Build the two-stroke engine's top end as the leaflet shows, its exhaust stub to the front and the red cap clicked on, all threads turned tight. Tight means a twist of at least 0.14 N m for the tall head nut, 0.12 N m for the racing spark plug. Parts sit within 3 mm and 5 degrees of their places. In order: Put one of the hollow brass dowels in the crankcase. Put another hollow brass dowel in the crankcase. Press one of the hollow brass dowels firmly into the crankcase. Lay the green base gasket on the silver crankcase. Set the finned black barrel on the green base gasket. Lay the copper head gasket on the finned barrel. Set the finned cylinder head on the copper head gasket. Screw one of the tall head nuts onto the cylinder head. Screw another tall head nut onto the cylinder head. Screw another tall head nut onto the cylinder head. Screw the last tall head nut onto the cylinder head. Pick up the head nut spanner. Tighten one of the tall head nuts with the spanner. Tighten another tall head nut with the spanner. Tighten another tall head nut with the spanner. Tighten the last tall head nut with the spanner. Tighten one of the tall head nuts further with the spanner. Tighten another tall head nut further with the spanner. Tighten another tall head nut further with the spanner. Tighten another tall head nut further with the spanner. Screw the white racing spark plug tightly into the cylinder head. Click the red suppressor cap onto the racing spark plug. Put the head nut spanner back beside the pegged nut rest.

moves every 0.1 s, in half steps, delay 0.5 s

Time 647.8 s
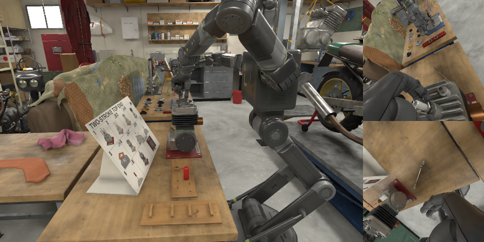C520 R495560582525500403498600500066t515506624i524587625m506588626r490540566l479539559e563523637 L502559497500600500535500406020t515472625i524436626m506439626r490460566l479461560e538479409

Lt503478492r500500497l500500498
L502498497500506500500r500500497l500500498
L501498498500538500500e473556476
L501498498500574500500r500499497l500499498
L502498497501602498500e437614486
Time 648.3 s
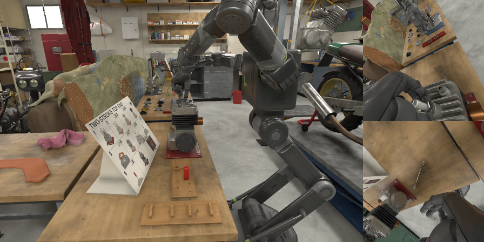C520 R495560582525500403498600500066t515506624i524587625m506588626r490540566l479539559e563523637 L502559497500600500535500406015t515469624i523439625m505440625r490460562l479460556e538479409

L502498497501616498500t503474490i498513495m501511495l500499498
L504498498503596499500i498514495r499499499
L504498498502554501500t502472489i498516494m500513494l500499499
Lt502469486i498517493m499514493r500499499
Lr500498499
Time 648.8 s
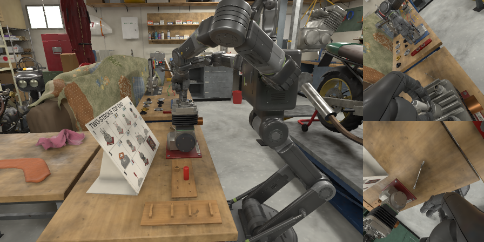C520 R495560582525500403498600500066t515506624i524587625m506588626r490540566l479539559e563523637 L502559497500600499505499400014t515468624i523439625m505440625r490459558l479459553e534488405

L505498496500500500500
hold
hold
L507498497497544501500e479506534
L507498497497590501500
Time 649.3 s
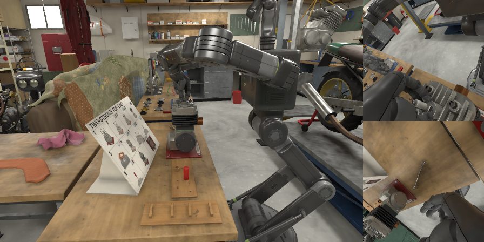C520 R495560582525500403498600500066t515506624i524587625m506588626r490540566l479539559e563523637 L502559497500600501455500411013t515468624i525439625m506441625r490458556l478458551e524503409

L507498497498622499500t505470487i496517493e449524596
L506496495500620500500
L507496493500584500500m499511495
hold
Lt497469486i497519492m500506496
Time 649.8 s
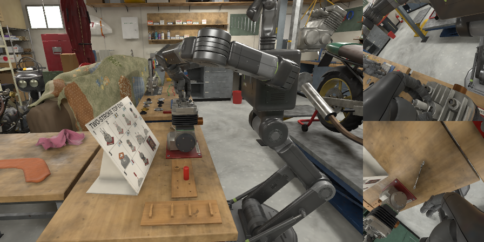C520 R495560582525500403498600500066t515506624i524587625m506588626r490540566l479539559e563523637 L502559497500600500442500419012t514467623i525439625m506441625r490457556l478458551e523503410

hold
hold
Lt498462480i497523490m500510495
L506498492497508501500t499460478i496524489m500511494
L506498492497536501500t499458477i494526489m500513494e492494536
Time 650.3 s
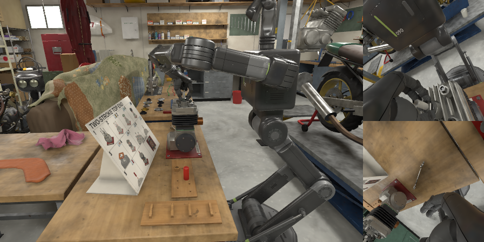C520 R495560582525500403498600499066t515506624i524587625m506588626r490540566l479539559e563523637 L502559498501600501404501471011t520468624i523438625m505445623r490457556l478458551e515508427

L507498493497564501500i490518492m500516492e490494554
L508498491496556502500
L507498490t497460477i491524488m500514492
Lt494459477i490524489m499511494
hold
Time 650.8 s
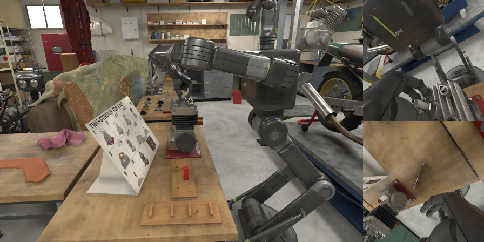C520 R495560582525500403498600500066t515506624i524587625m506588626r490540566l479539559e563523637 L501559498501600501403501474008t519466623i530444623m505444624r490457556l478458551e515508427

Lt492459476i491525488m498509494
Lt495478491i495513495m500505497
Lt502501500i501501500m502501500
Lt502502500i502500500m502499500
Lt501502500i501499500m502498500
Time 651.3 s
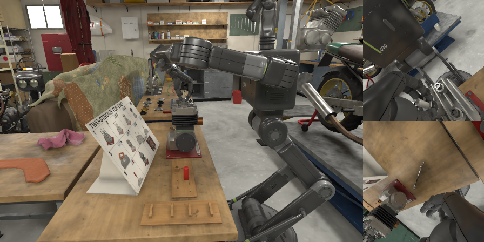C520 R495560583525500403498600499066t515506624i524587625m506588626r490540566l479539559e563523637 L502559498501600501400501503008t524466624i528440625m507446624r490457556l478458551e513508435

Lt500501500i500498500m501496500
Lt500501499i500497499m501495500
Lt495507500i499492499m501485501r500502504l501502502
Lt493509500i498491500m501479501r500501503l500501503
Lt493506501i497494501m501479502r500502507l500502506
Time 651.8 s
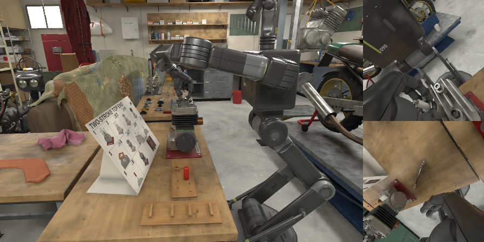C520 R495560582525500403498600499066t515506624i524587625m506588626r490540566l479539559e563523637 L502559498501600501400501503012t525469624i528439626m506447624r490457556l478458551e513508435

Lt495502501i497498501m500493501r500500504l500501504
Li498500500m499502501r500500504
Lm499505500r500500502l501500502
L503498499500500500500t499500500r500500502
Li499500500l500500502
Lr500501501
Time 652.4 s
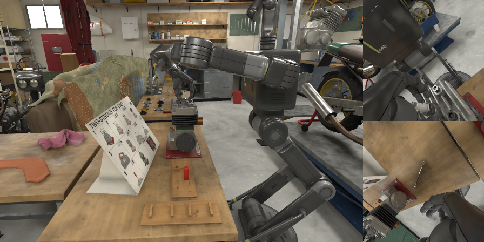C520 R495560582525500403498600500066t515506624i524587625m506588626r490540566l479539559e563523637 L502559496501600500400501503035t519477624i526429625m507426625r490459560l478460554e513508434

Lr500501501l500500501
Lr500501501
hold
hold
L502480497
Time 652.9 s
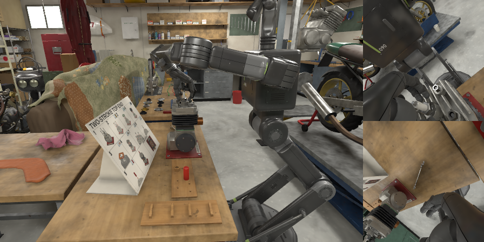C520 R495560582525500403498600500066t515506624i524587625m506588626r490540566l479539559e563523637 L502559497501600500400501503034t516477625i524429625m506429625r490459565l479461558e513507435

L502456497
L502426497e509466504
L501414491502496501500e512454503
L503424461500478500500
L502448423500454500500
L504482389500434500500e546498366
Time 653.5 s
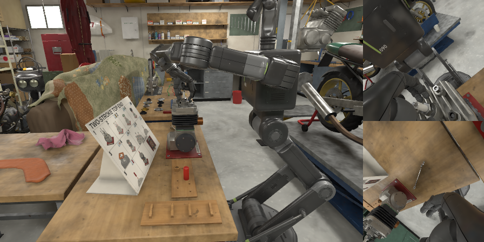C520 R495560582525500403498600500066t515506624i524587625m506588626r490540566l479539559e563523637 L502557497501600500400501503034t515477625i523429625m506429625r490460566l478461559e513507435

L503506371500424500500e565506348
L504532367500424500500e575520352
L505550375500426500500e580536366
L505572387500434500500e583544382
L504588396500440500500
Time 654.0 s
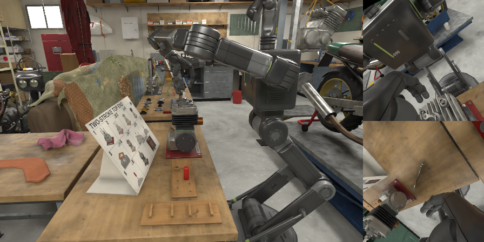C520 R495560583525500403498600499066t515506624i524587625m506588626r490540566l479539559e563523637 L502542488500600500401500484034t515477625i523429625m506429625r490460566l478461559e517500428

L503598403500446500500
L504600406500446500500
L504604406500448500500e579548438
L504604409500450500500
L504606420500456500500
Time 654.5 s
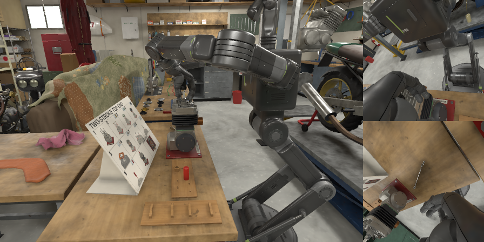C520 R495560582525500403498600500066t515506624i524587625m506588626r490540566l479539559e563523637 L503553459500600500427500431034t515477625i523429625m506429625r490460566l478461559e534505394

L504606437500462500500
L502606458499472502500
L502602472499480502500e512524493
L503586485499488502500
L502566489500492500500
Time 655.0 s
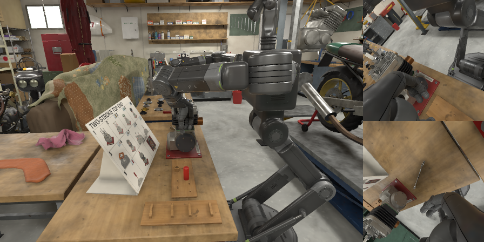C520 R495560582525500403498600500066t515506624i524587625m506588626r490540566l479539559e563523637 L503577437500600500463501407034t515477625i523429625m506429625r490460566l478461559e553517377

L501536496
hold
hold
hold
hold
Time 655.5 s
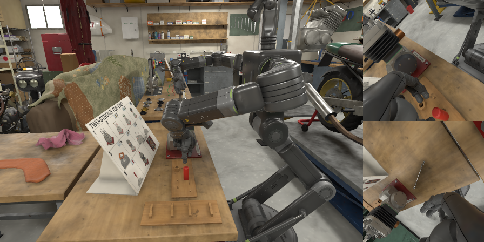C520 R495560582525500403498600500066t515506624i524587625m506588626r490540566l479539559e563523637 L504601429500600500481500402034t515477625i523429625m506429625r490460566l478461559e559525374

hold
hold
hold
L502498501
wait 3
L500516500
L500534500499500502500
L502540501
L503532499
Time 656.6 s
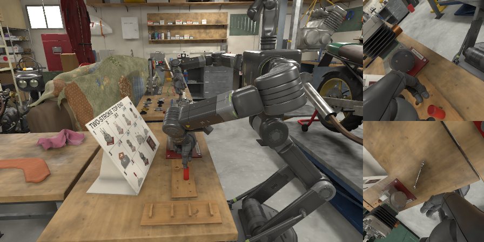C520 R495560582525500403498600500066t515506624i524587625m506588626r490540566l479539559e563523637 L504604429500600500482500402034t515477625i523429625m506429625r490460566l478461559e559527374

L502518501
hold
hold
L501498498
hold
hold
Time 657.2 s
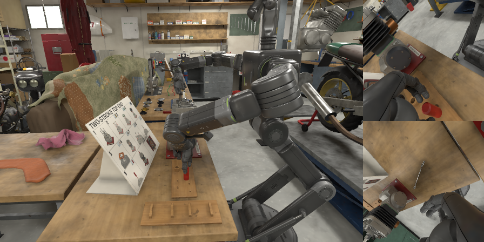C520 R495560582525500403498600500066t515506624i524587625m506588626r490540566l479539559e563523637 L503610429500600500482500402034t515477625i523429625m506429625r490460566l478461559e557529375

Lt500496500i500503500m500502500
Lt500494500i500505500m500504500
Lt500494500i500505500m500504500
Lt500494500i500505500m500505500
Lt500495500i500505500m500504500
Lt499495500i500506500m500505500
Li500506500m500505500
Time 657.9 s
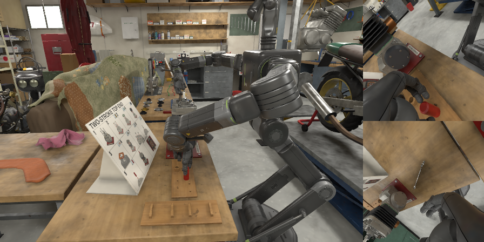C520 R495560582525500403498600500066t515506624i524587625m506588626r490540566l479539559e563523637 L503611429500600500482500402030t515475625i523431626m506430625r490460566l478461559e557529375

Lt500497499i500501500m500501500
Lt501490497i499503499m500502499r500500499l501500499
Lt502483494i499505497m500505497r500500497l501500497
Lt502481493i499509496m500508496
Lt502483494r500500497l501500497
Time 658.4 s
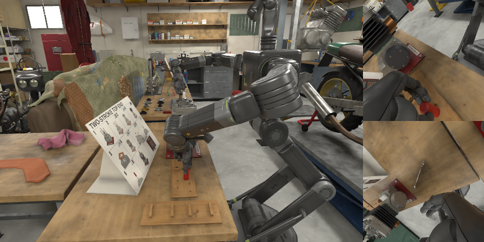C520 R495560582525500403498600500066t515506624i524587625m506588626r490540566l479539559e563523637 L503611429500600500482500402017t515469625i524438626m506436625r490460566l478461559e557529375

Li498510497m499509496r500500497
Lm499509497r500500497l500500498
Lr500500497l500500498
hold
L500492500r500499497l500499498
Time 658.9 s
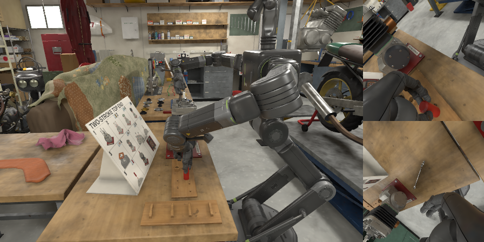C520 R495560582525500403498600500066t515506624i524587625m506588626r490540566l479539559e563523637 L503612429500600500482500402014t515466624i524439625m507436625r490460563l479461557e557529375

L500484500
L500474500
L503466499r499499499l500499499
L503450499e511482495
L503428499e517476492
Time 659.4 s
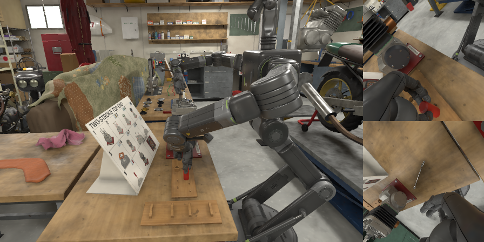C520 R495560582525500403498600500066t515506624i524587625m506588626r490540566l479539559e563523637 L503612429500600500482500402014t515466624i524439625m506437625r490460559l479460554e557529375

L500400500r500498499l500499499e520472492
L502380501e523474491
L500370510e519474494
L500372524e503470502
L499378548e487466508
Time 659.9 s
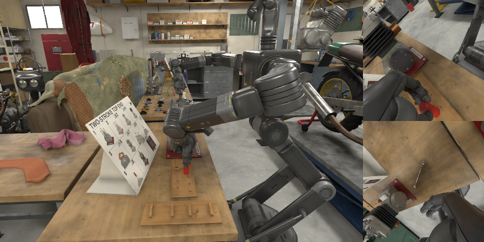C520 R495560582525500403498600500066t515506624i524587625m506588626r490540566l479539559e563523637 L504604429500600500482500402014t515466624i524439625m506437625r490459557l478459552e559527374

L499388572e473460515
L498398591
L498402598
L499402601
L500404599e449442543
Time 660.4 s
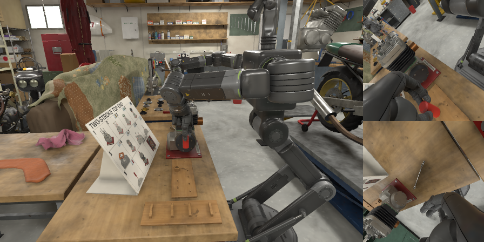C520 R496560582525500403498600500066t515506624i524587625m506588626r490540566l479539559e563523637 L503576432499600500482500402014t515466624i524439625m506437625r490457556l478458551e563521372

L500404599
L497404600
L499416601
L499436604e450448565
L499464604e453458565
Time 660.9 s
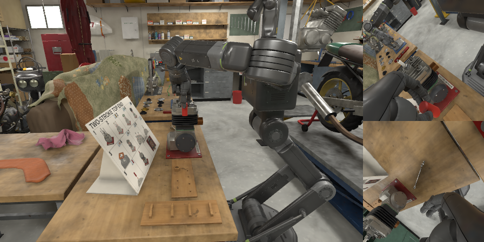C520 R495560582525500403498600500066t515506624i524587625m506588626r490540566l479539559e563523637 L503552453500600499482499402014t515466624i524439625m506437625r490457556l478458551e553511378

L499490601e455466566
L498508591e458478561
L501514573
L502510550
L501506523
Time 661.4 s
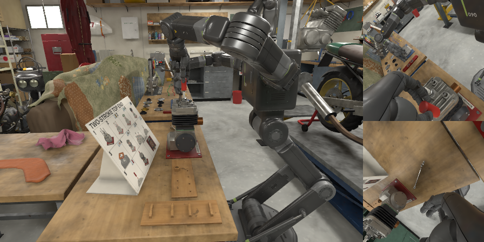C520 R495560582525500403498600500066t515506624i524587625m506588626r490540566l479539559e563523637 L502533478500600499482499402014t515466624i524439625m506437625r490457556l478458551e541497392

hold
L502498497
hold
hold
hold
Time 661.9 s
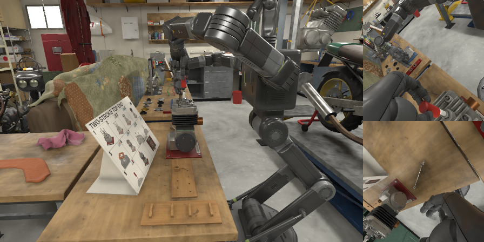C520 R495560582525500403498600500066t515506624i524587625m506588626r490540566l479539559e563523637 L502534496500600499482499402014t515466624i524439625m506437625r490457556l478458551e532492405

L502498497
L503498495
hold
hold
hold
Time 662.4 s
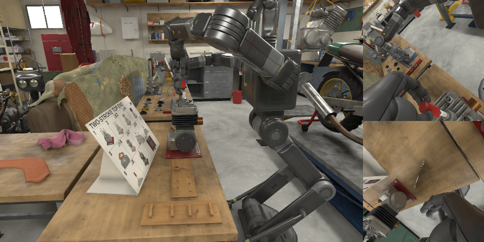C520 R495560582525500403498600500066t515506624i524587625m506588626r490540566l479539559e563523637 L502534497500600500482500402014t515466624i524439625m506437625r490457556l478458551e531492406

L503508499
L504516501t503484495m500509496
L504520501
L503516499
L501514498
L502512497
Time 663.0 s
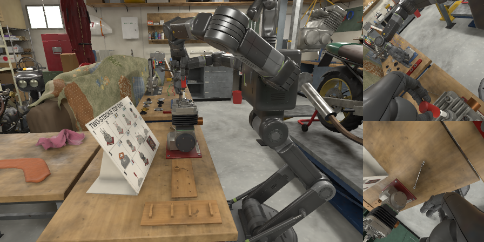C520 R495560582525500403498600500066t515506624i524587625m506588626r490540566l479539559e563523637 L502534496500600500482500402014t515466624i524439625m506437625r490457556l478458551e531492405

L502508497
hold
hold
hold
L504508498
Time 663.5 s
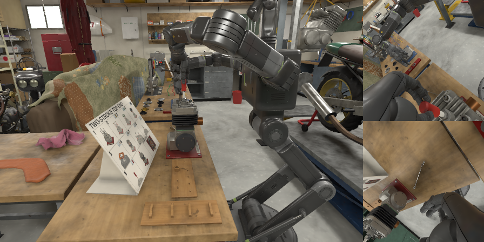C520 R495560582525500403498600500066t515506624i524587625m506588626r490540566l479539559e563523637 L502539497500600500482500402014t516467624i524439625m506437625r490457556l478458551e531494405

L504520498e500500500
L504528498
L501526498
L501516498
Lt501484495
hold
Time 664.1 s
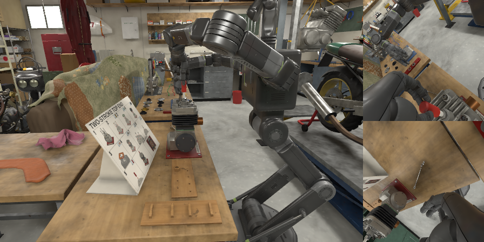C520 R495560582525500403498600500066t515506624i524587625m506588626r490540566l479539559e563523637 L502540497500600500482500402014t516467624i524439625m506437625r490457556l478458551e530494405

hold
Lt502474490i498514495m499513494
L502500497t503466484i497518493m499517492
L502504497t504465484
L502508497
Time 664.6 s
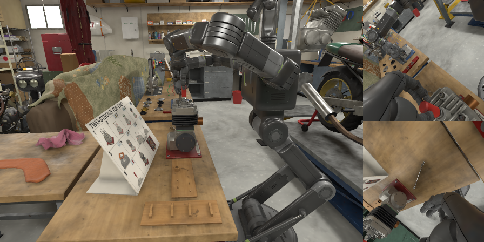C520 R495560582525500403498600500066t515506624i524587625m506588626r490540566l479539559e563523637 L502545497500600500482500402014t516467624i524439625m506437625r490457556l478458551e530495405

L501512498
L501516498
L501522498
L502524497
L502524497t504464482m499515493
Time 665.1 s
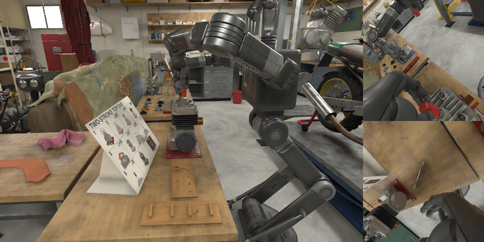C520 R495560582525500403498600500066t515506624i524587625m506588626r490540566l479539559e563523637 L502545497500600500482500402013t515466624i524440625m506438624r490457556l478458551e530496405

hold
hold
L499516497
L498508499
L500502500
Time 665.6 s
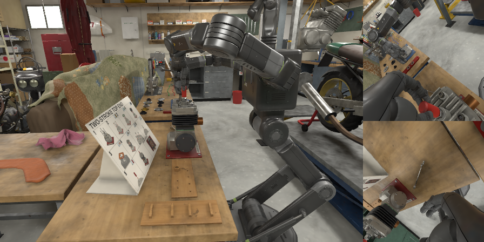C520 R496560582525500403498600500066t515506624i524587625m506588626r490540566l479539559e562523637 L502546497499600501482500402012t515466624i523440625m506438624r490457556l478458551e530496404

L500496500
L501494498
hold
hold
L500498500t503473489i498513495m501512495
L500500500t501490497i499505498m500504498
